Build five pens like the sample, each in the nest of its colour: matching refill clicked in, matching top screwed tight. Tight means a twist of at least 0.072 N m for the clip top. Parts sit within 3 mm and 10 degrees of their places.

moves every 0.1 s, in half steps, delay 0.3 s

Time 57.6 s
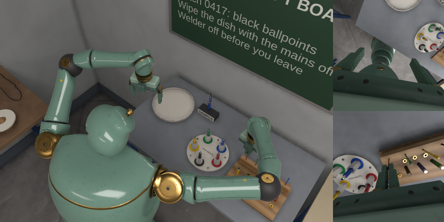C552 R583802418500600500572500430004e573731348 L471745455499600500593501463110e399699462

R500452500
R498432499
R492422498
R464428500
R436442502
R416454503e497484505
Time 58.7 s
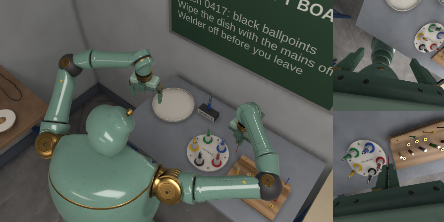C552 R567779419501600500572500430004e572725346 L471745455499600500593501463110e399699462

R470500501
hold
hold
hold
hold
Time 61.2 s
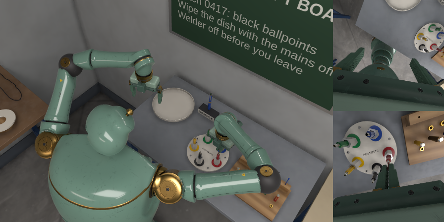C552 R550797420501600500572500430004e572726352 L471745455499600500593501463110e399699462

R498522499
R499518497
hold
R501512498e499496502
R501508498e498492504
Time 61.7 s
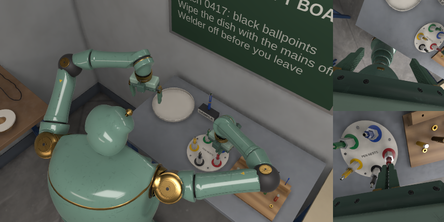C552 R550801420501600501572500430004e573727354 L471744455500600500593500463110e399699462

R501506498
hold
hold
R500500500500500500500
hold
hold
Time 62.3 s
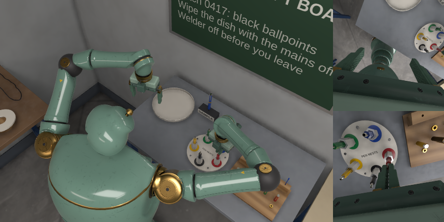C552 R550801420501600501572500430004e572726354 L471745455500600500593500463110e399699462

hold
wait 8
R500500500500500500516
hold
hold
R498498499
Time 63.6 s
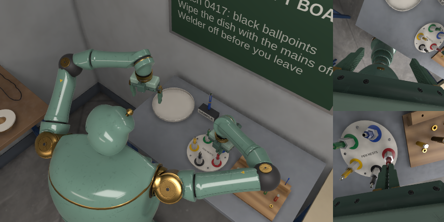C552 R550801420501600500572500430004e572726354 L471745455499600500593501463110e399699462

R498496499
R501482498
R505464498499500502500
R530458493
R561460486
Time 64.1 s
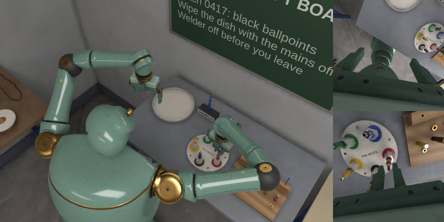C552 R550801420501600500572500430020e572726354 L471745455499600500593501463110e399699462

R582474478
R593486475
R595496476
R597500477e501526476
R594504477
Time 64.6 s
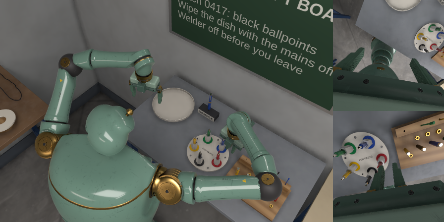C552 R564792417499600500572501430020e572727346 L471745455500600500593500463110e399699462

R590508476
R572510482
R551514487
R528510494
hold
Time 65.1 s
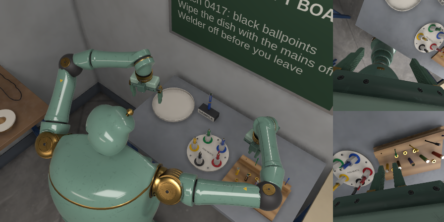C552 R588793411499600500572501430020e572732340 L471745455500600500593501463110e399699462

hold
hold
R500514500
R499530502
R499536502
R498530499
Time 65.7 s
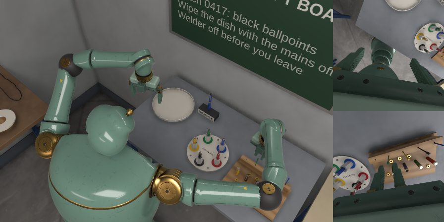C552 R593794410500600500572500430020e572732341 L471745455499600500593501463110e399699462

R498518499
hold
hold
R500498500500500500480
hold
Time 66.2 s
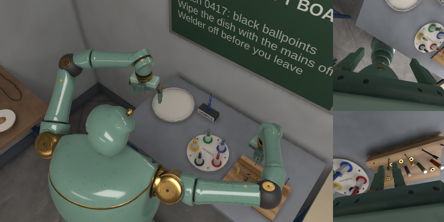C552 R593802410500600499572500430020e572733342 L471745455499600500593501463110e399699462

hold
hold
hold
hold
R498476499
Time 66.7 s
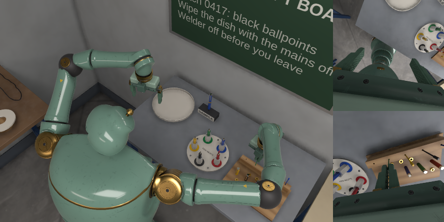C552 R593802410500600499572500430004e573733342 L471745455499600500593501463110e399699462

R498450499
R498430499
R493424505
R470434525e499476515
R444448546e499466533
R429462558e497458546
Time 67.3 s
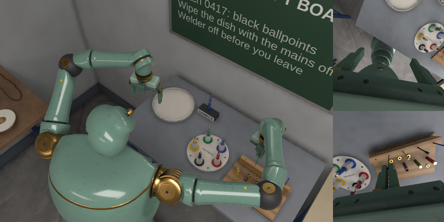C552 R593791410500600500572500430004e572732341 L471745455499600500593501463110e399699462

R424468563e495456551
R424474563e492458556
R424476563
R423478565
R423480565
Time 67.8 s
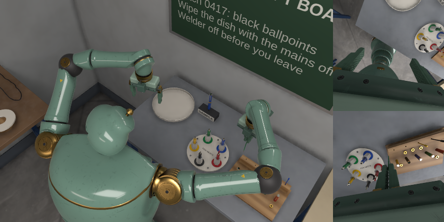C552 R577780423501600499572499430004e571722350 L471745455499600500593501463110e399699462

R421482564e478468567
R424486563
R426492564
R430496559
R444504546
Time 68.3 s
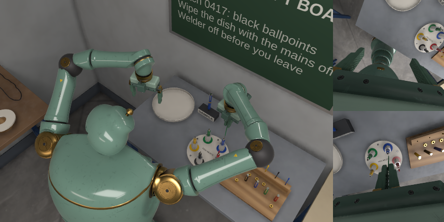C552 R557775440501600499572499430004e567711368 L471745455499600500593501463110e399699462

R462512532504500502500e488504534
R481510515
hold
R500498500
hold
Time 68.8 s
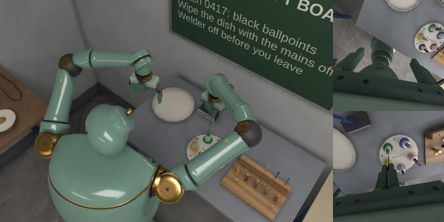C552 R543776453500600500572500430004e560706383 L471745455499600500593501463110e399699462

R500502500
R501512498501500498500
R501520498502500496500
R501524498
R500526500
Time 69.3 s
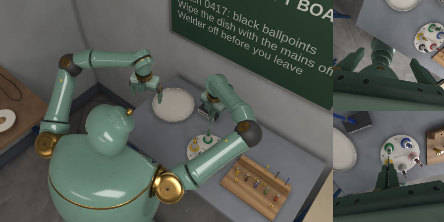C552 R543776453500600500572500430004e560707384 L471745455499600500593501463110e399699462

R500526500
R499530497
R499540497
R501564498e509532509
R503578499e510538512
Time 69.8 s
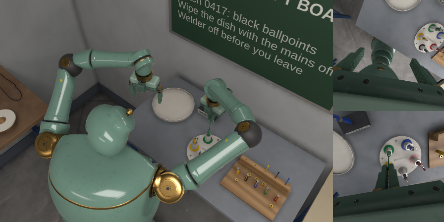C552 R543783453501600501572500430004e560709385 L471745455499600500593501463110e399699462

R504572500e509534509
R500528500e505516503
hold
hold
R500500500
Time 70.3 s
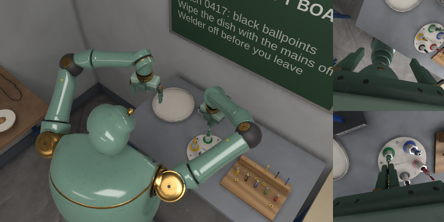C552 R543796453501600500572500430004e562715387 L471745456499600500593501463110e399699462

hold
hold
hold
R500510500
R500520500
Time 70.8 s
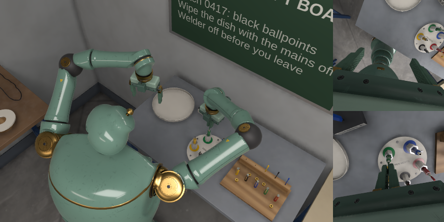C552 R543796453501600501572500430004e562716387 L471745455499600500593501463110e399699462

R498526499
R498526499
R498524499
R500522500
R501514498
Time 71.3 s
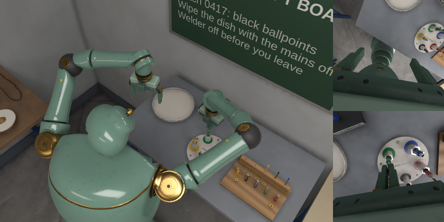C552 R543800453501600501572500430004e562717388 L471745455499600500593501463110e399699462

hold
R500500500
R500494500
hold
hold
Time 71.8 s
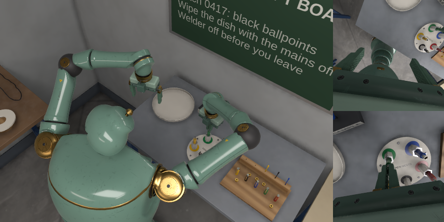C552 R543803453501600501572500431004e562719389 L471745455500600500593500463110e399699462

hold
hold
R499498497500500500516
hold
hold
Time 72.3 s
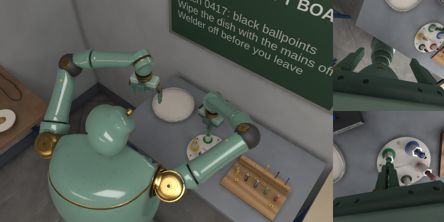C552 R543802453501600501572500430004e562719389 L471745455500600500593501463110e399699462

R500500500
R500496500
R500478500
R498460499499500502500
R498454499e499486493
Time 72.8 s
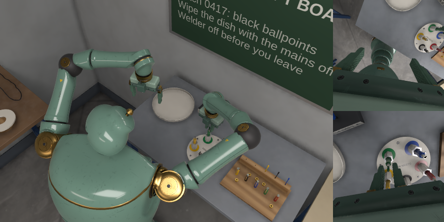C552 R543802453501600501572500430020e562719389 L471745455499600500593501463110e399699462

R500458500
R500474500499500502500
hold
hold
hold
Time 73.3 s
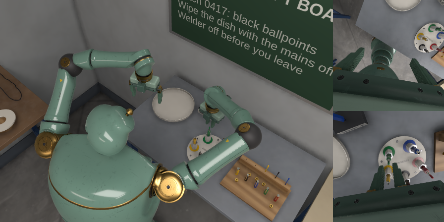C552 R543793453500600501572500430020e562715387 L471745455499600500593501463110e399699462

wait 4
R501516498
R501532498
R501540498
R500536500
R498522499
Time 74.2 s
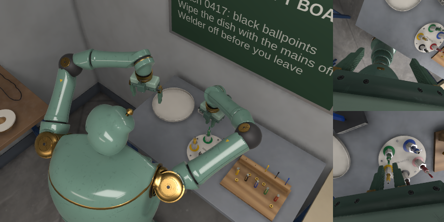C552 R543794453500600500572500430020e562715387 L471745455500600500593501463110e399699462

hold
hold
hold
R500498500498500499480
hold
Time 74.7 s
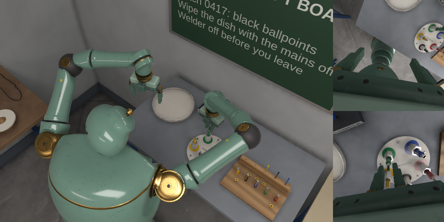C552 R543801453500600500572500430020e562718389 L471745455499600500593501463110e399699462

hold
hold
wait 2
R500510500
R500518500
R499520497
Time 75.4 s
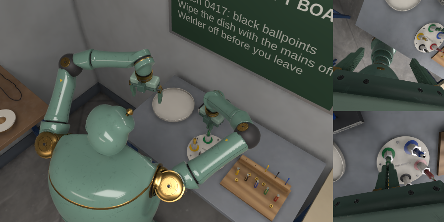C552 R543801453500600499572500430004e562718389 L471745455499600500593501463110e399699462

R501518498500500500500
R502512496
R502506496
hold
hold
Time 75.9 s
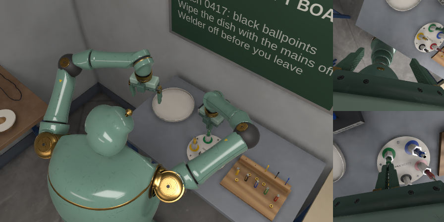C552 R543801453501600500572500430004e561718389 L471745455500600500593500463110e399699462

hold
hold
R500500500500500500500
hold
hold
hold
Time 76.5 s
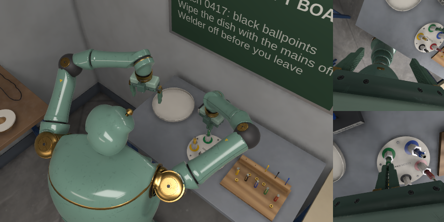C552 R543801453500600500572500430004e562718389 L471745455500600500593501463110e399699462

R500500500500500500516
hold
hold
hold
R499498497
R500482496
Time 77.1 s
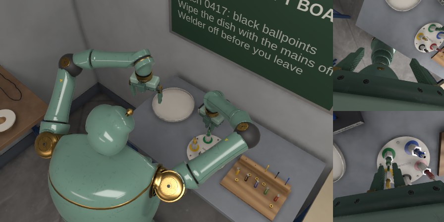C552 R543802453500600500572500430020e561718389 L471745455499600500593501463110e399699462

R503464495
R525458477
R552464454
R571474439e533504420
R576484433e533516416
R579492432e529522414
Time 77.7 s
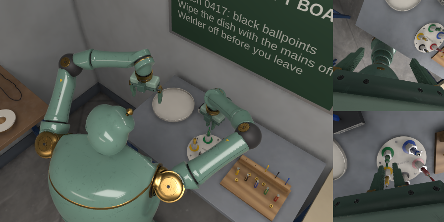C552 R545796451500600500572500430020e562715386 L471745455500600500593500463110e399699462

R579494432e524526416
R579496432
R579500432
R579500432
R579502432
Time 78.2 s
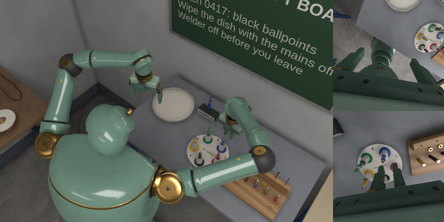C552 R564792434500600501572501430020e570719364 L471745455500600500593500463110e399699462

R579502432
R579504432
R576506433
R575508435
R563510446
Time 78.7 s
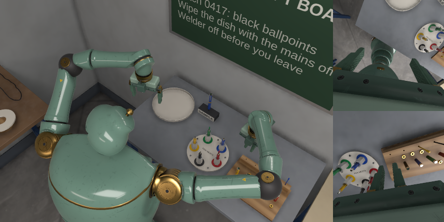C552 R585792417499600500572501430020e572728346 L471745455500600500593500463110e399699462

R546510461
R525508477
R510502489
R502498496501500498500
R500498500
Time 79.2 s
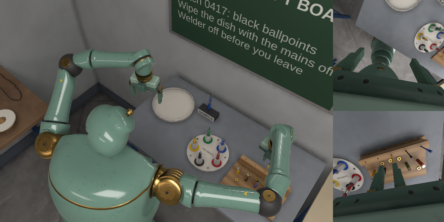C552 R602794402499600500572501431020e572735336 L471745455500600500593501463110e399699462

hold
R498512499
R499526497
R499534497
R499532497
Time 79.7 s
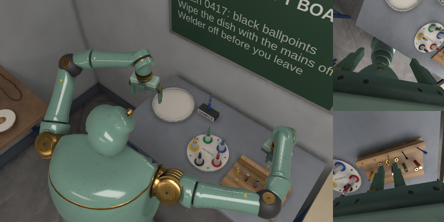C552 R603794401500600500572500430020e571736335 L471745455499600500593501463110e399699462

R498520499
R498508499
hold
hold
R500498500500500500480
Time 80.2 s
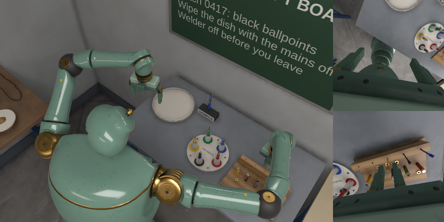C552 R603802401500600500572500430020e572737336 L471745455499600500593501463110e399699462

hold
hold
hold
hold
hold
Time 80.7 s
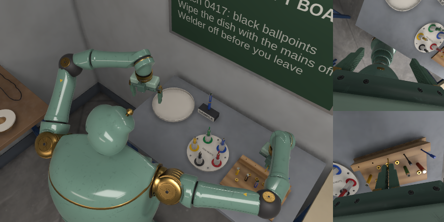C552 R603802401500600500572500430004e572737336 L471745455499600500593501463110e399699462

R501474498
R498446499
R492426503
R480422508
R452436525
R421460541e505482516
R404474548
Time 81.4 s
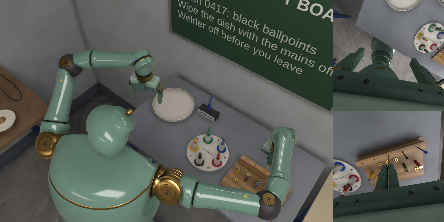C552 R602793401500600501572500430004e571737335 L471745455499600500593501463110e399699462

R401480551
R401480551
R401482551e499454547
R399484550e497454552
R398486552e494454557
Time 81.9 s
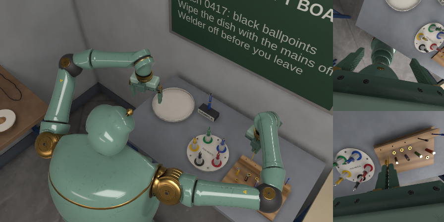C552 R583782411501600500572499430004e572730339 L471745455499600500593501463110e399699462

R398486552e489454566
R399488550e484452568
R398488552e478452576
R398490552e472454580
R398490552e466458581
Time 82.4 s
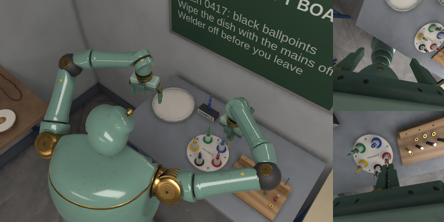C552 R558778425501600500572499430004e570718354 L471745455499600500593501463110e399699462

R404494548501500503500e463464578
R422498539e468476564
R442502527
R466502514
hold
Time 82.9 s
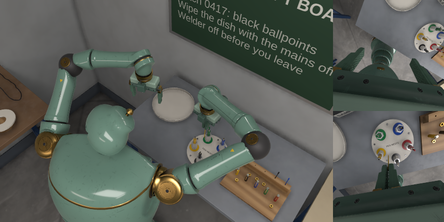C552 R532775438501600500572499430004e563706374 L471745455499600500593501463110e399699462

hold
hold
R500512500497500501500
R500522500
R500526500
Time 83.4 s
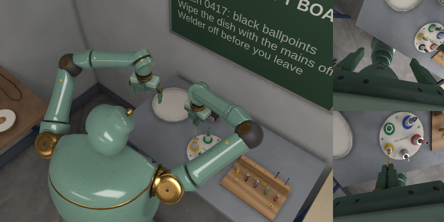C552 R524776442500600500572500430004e559704381 L471745455499600500593501463110e399699462

R501526498
R501526498
R500528500
R498542499e508526511
R498552499
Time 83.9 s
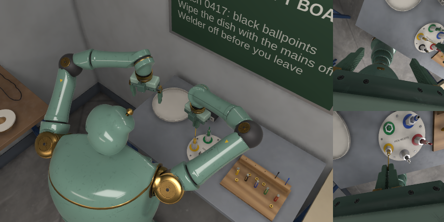C552 R525781442500600499572499430004e559706382 L471745455499600500593501463110e399699462

R500552500500500500500
R501544498
R499524497
R498506499
hold
